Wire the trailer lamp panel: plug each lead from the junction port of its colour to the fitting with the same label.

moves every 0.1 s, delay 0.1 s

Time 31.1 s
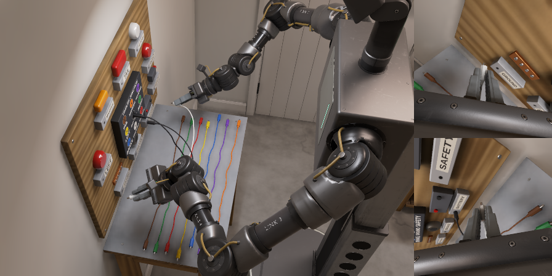C551 R476805535414550487532572562011e574740587 L448797428422563500475469592011e514753354

R502481477482492509500 L505490505505511502500
R502479473481493509500 L506492504505511501500
R503478470481495508500 L508494503505511500500
R503476467480496507500 L509495502505510500500
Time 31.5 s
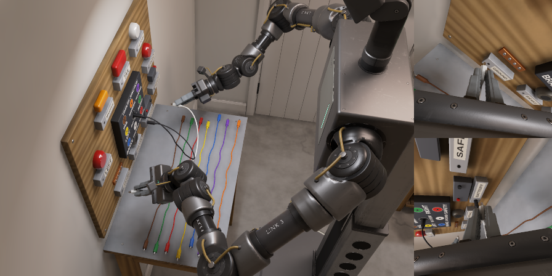C551 R477798528412534467516587546011e577742587 L449793430422560515489462592011e514749347

R503475465479497506500 L510497501505510501500
R501474462479497506500 L510498502504510501500
R499475460479498505500e491518483 L509499502504510500500
R496474458479498505500e487520478 L507501503504510500500
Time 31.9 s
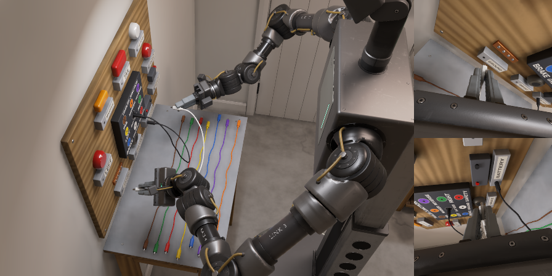C551 R478788513411513456505598519011e577748584 L453792431425558531503456590011e516747340

R491474456479498505500e483522473 L505505503504510500500
R482476453481498505500e478523467 L499510503504509500500
R473480453484499504500 L493514504503507500500
R464486457490499502500 L486519506502504500500
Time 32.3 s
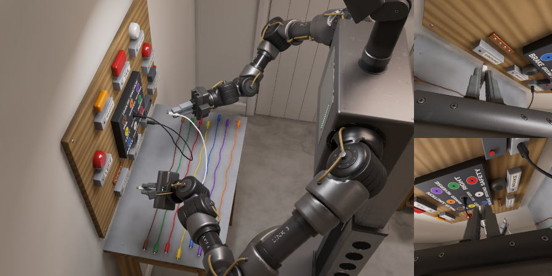C551 R475779497412495452498600492011e571756574 L455793432429556543514452586011e518746336

R459493465 L481522506501502500500
R462496473 L481520506
R471498481 L485515504
R485499489 L492508503
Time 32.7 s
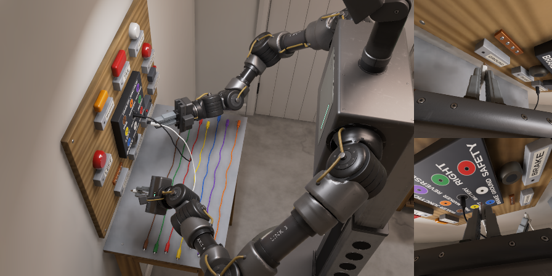C551 R460775482413488452496598482011e559760559 L449801434431556547517450585011e517748340

hold
hold
hold
R500500501
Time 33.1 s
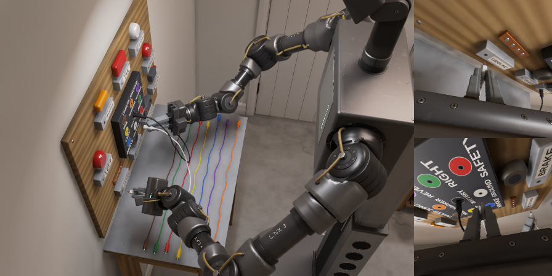C551 R456775480413489452497598483011e556760556 L447803435431556547517450585011e516749342

hold
R499500500
R495500501500501500500 L497500500
R491501502 L493500501
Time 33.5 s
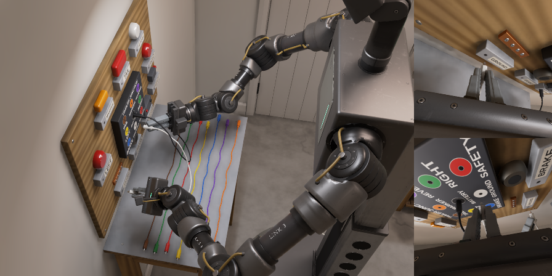C551 R456775480413489452497598483011e556760556 L446803435431556547517450585011e516749342

R490501502500501500500 L490501502
R490501502 L490501502
R492500502 L492500501
R492500502 L493499501
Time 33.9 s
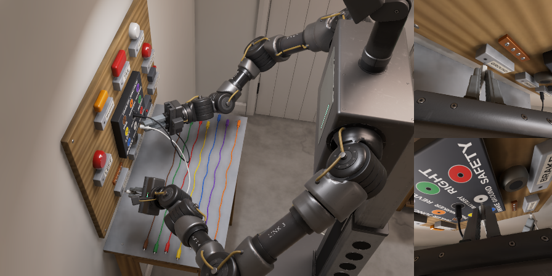C551 R453775480412489453497598483011e555760554 L444803435431555547517450585011e515749344

R493500501 L493499502
R492500502500501500500 L492500502
R489500502 L490501502
R487500502500502500500 L488501503501500501500
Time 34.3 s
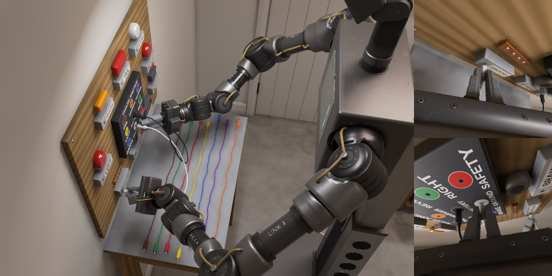C551 R451775481413489453496598483011e554760553 L441803436431556547517450585011e514749345

R485500502 L486501503
R483500502 L485501504501499502500
R484500502500502500500 L486501504
R485500502
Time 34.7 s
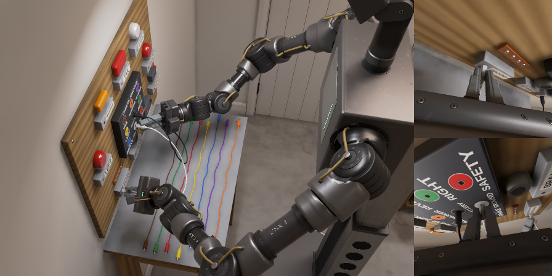C551 R450775481412489453496599483011e553760552 L440803436431555547517450585011e514749347

hold
hold
R491500501500501500500e496496499 L492501502500500500500
R495500501500500500500 L495500501
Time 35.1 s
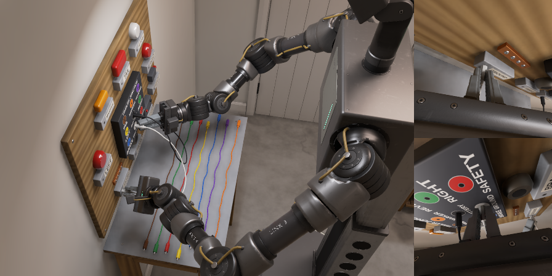C551 R449775481412489454496599483011e552760552 L440803436431555547517450585011e514749347

R498500501 L499500500
R501500500 L502500500501500500500
R502500500 L502500500
L502500500
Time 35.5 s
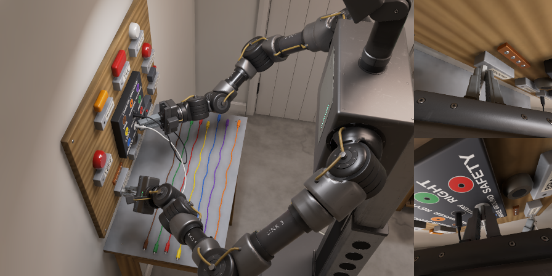C551 R449775481412489453496599483011e552759553 L440803436431556547517450585011e514749346

hold
hold
R500500501 L500500500
R498500501500500500512 L499500500500500500512
hold
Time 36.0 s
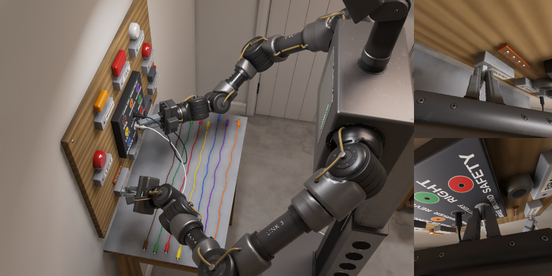C551 R449775481412489454496599483011e553759553 L440803436431555547517449584011e514749346

L499500500
hold
R501500501 L500499499
R510500506 L508493494
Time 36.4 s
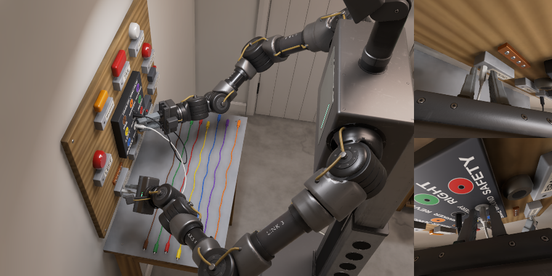C551 R448775481412489454496599483023e552759553 L440803436431555547517449584023e514749346

R520500511 L516487488
R528498516 L521482482
R531495519 L522480479
R533494527502501500500 L523478474499499500500
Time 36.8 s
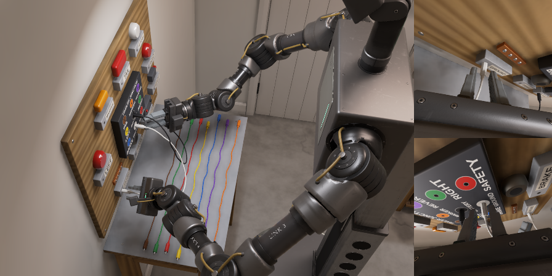C551 R454775485412489454496599483023e557759558 L444799432431555547517449585023e516747340

R533497536505502499500e526486539 L522477472499497500500
R528505546510504496500 L517478476498493500500
R520513552514506495500 L511480483498490500500
R513520554517507494500 L504484490497488500500
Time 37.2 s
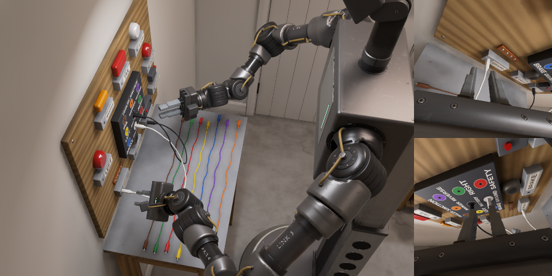C551 R466774497411494456498599490023e566755572 L452791422429556543514450586023e520742329

R508523554518508493500 L501488493497488500500
R505524552518508493500 L499490496497488500500
R503524551518508493500e512482518 L498491497497487499500e488500514
R503524550518508493500e509483515 L498491498497487499500
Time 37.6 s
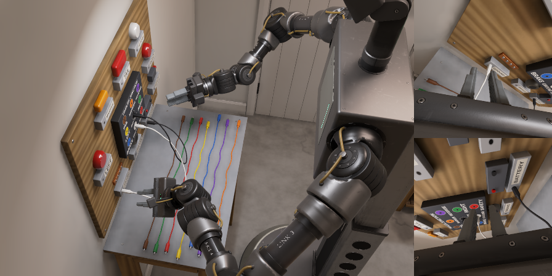C551 R470782518407511465507599512023e575748582 L453786419424557530500454589023e519741330

R503523550517508493500e508485513 L498491498497488500500
R504523548516508494500 L499493498497489500500
R503520543515507494500 L499493498498489500500
R503516535513506495500 L499494498498491500500e502528527
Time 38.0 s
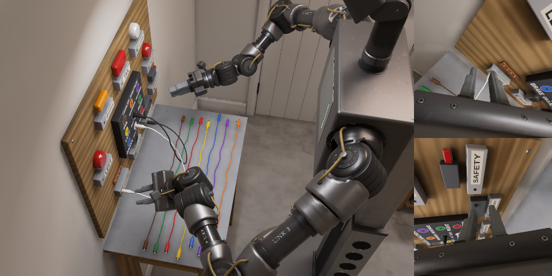C551 R472791537406525479518593533023e578742588 L453782418420558516486457589023e516743337

R502511525509504496500 L499495497498493500500e505526525
R501507514505502498500 Le504517516
hold
hold
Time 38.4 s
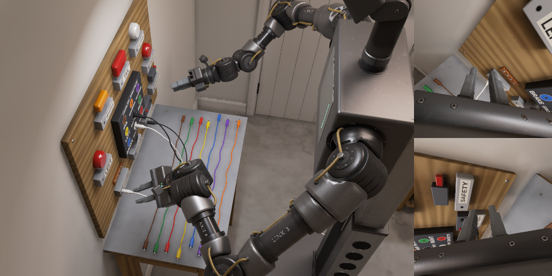C551 R473796547406532488524587543023e580740589 L452780417419558507478459588023e517752345

hold
hold
hold
B496500500
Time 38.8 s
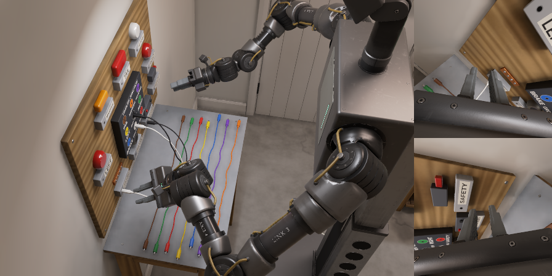C551 R473796548406532489525586544023e580740589 L452780417419559506477459588023e517753346

B484500500
B468500500
B455500500
B447500500
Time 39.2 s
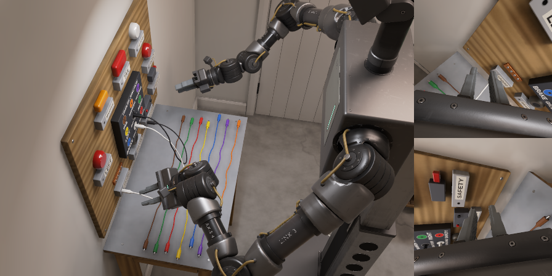C551 R477797547406533489525586544023e586740588 L457782416420559506477459588023e523753344

B445500500
B450500500
B461500500
B479500500
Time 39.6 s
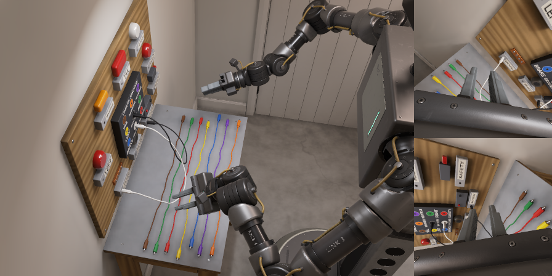C551 R504795541406532489524587544023e608740584 L483780411419558506477459588023e545753340

hold
hold
hold
hold
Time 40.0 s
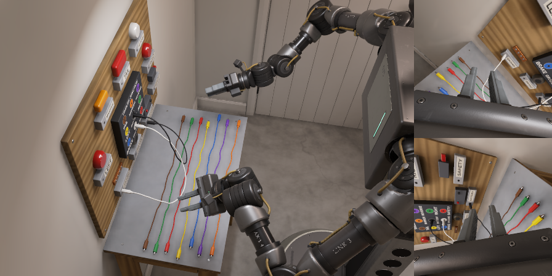C551 R505797541406533489525586544023e613740583 L485781410419559506477459588023e550753339

hold
hold
L500500500
hold
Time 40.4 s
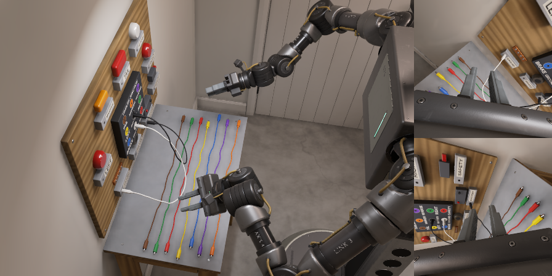C551 R506796541406532489524587544023e613740583 L486780410419558506477459588023e550753339

hold
hold
hold
R504503498503503497500 L503507500499498499500
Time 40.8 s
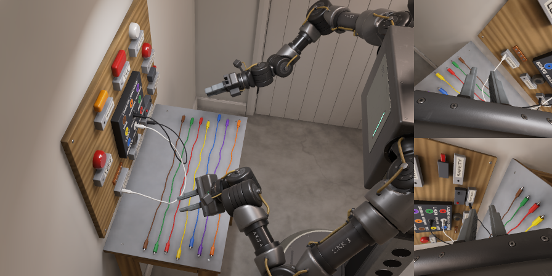C551 R505796541406533489525586544023e613740583 L485780410419559506477459588023e550753339

R505509496506506494500 L505516500497496499500
R507515493510508491500 L507527500495494498500
R509517492511510489500 L507531499494493498500
R511518492513512488500 L509534500493492497500
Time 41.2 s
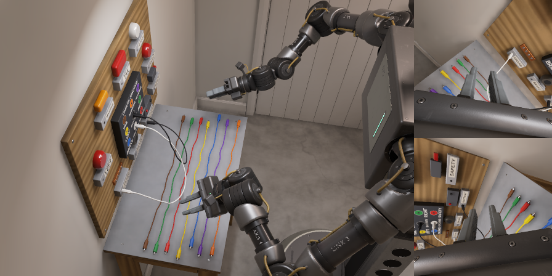C551 R507799540408539497533582548023e611741582 L486785410420560501473462589023e550754341

R512518492513512487500 L510535500493491497500
R513519491514512487500 L511535500493491496500
R512519492514512487500 L510535499494491497500
R512519492513513487500 L510534500494491497500
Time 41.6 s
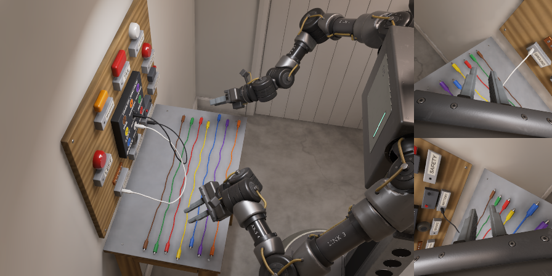C551 R512807536418553521555564554023e606746576 L490800410424563485460473588023e550759348

R511518494513514487500 L509533499493490497500
R511518495512514486500 L508532500493489496500
R510517496511514486500 L508530500494489496500
R509517498510515487500 L506527501495488496500
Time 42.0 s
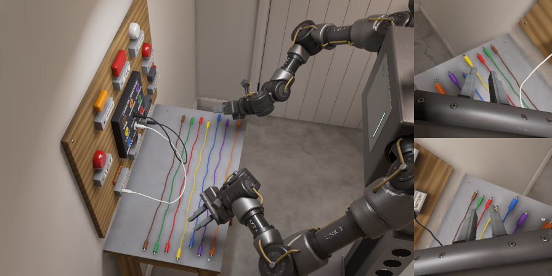C551 R516814534434561543574543552023e598752567 L493813410429564470448482583023e552764357

R508517499510515487500 L505525501495487496500
R506517501509516487500 L503523501495485496500
R504517503507517487500 L502520500495484497500
R502516505506518488500 L500516501496483497500
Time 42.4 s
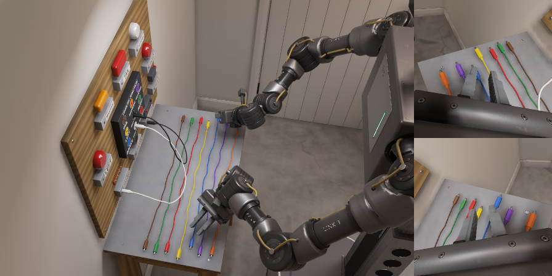C551 R519819534452564560587526542023e595761555 L495821410438565456435489575023e554768368

R500516508505518489500 L499513501497482496500
R499515508504518489500 L497510502497482496500
R499513508503516490500 L498509502497483497500
R499510505502513492500 L498506502498486498500
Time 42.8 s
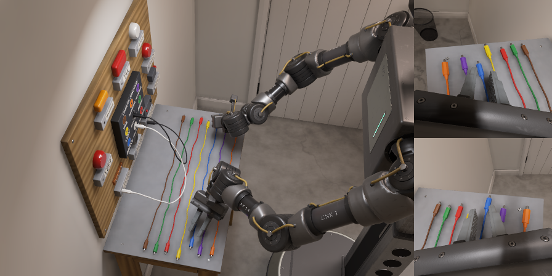C551 R519826537481565574598507518023e590767540 L494827411456565438417497556023e554768382

R500508504502510494500 L499505501499489498500
R500504502501506497500
hold
L501500500500500500500
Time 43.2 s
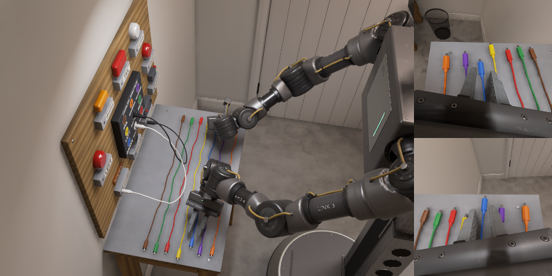C551 R519829538495564576600500507023e586768530 L494829411465565432411500545023e553766391

hold
hold
R499504509500498500500 L496503493
R499508518500497500500 L493507487
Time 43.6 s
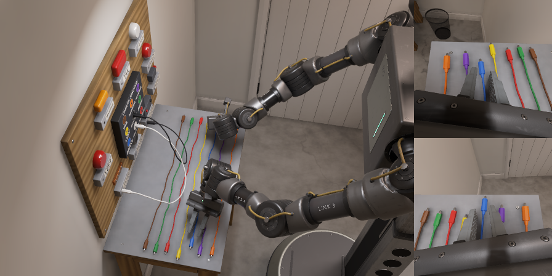C551 R519829538495564576600500507023e586768530 L494829411465565432411500545023e553766391

R500513519500497500500 L493512485
R500515511 L497515491
R501513504 L499513496
R500508501 L500508499
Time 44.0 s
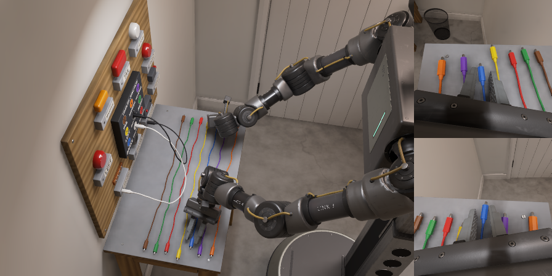C551 R518834544492564576600500510023e588769532 L492834407465564432411500545023e552765390

R500503500
L500502500500500500500
hold
R500502500500500500492 L500502500500500500492
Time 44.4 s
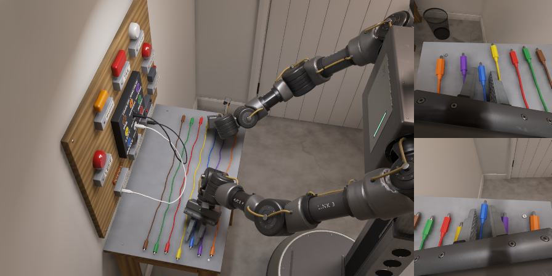C551 R518835544492564576600500510023e587769531 L492835406465564432411500545023e552765391

hold
hold
hold
hold
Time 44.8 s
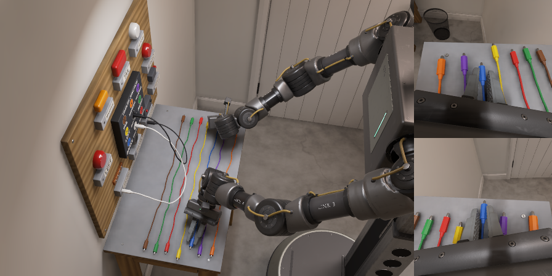C551 R519835544492564577600500510015e587769531 L492835406465564432411500545015e552765391

R499502500499500500485 L499502500500500500485
hold
hold
hold
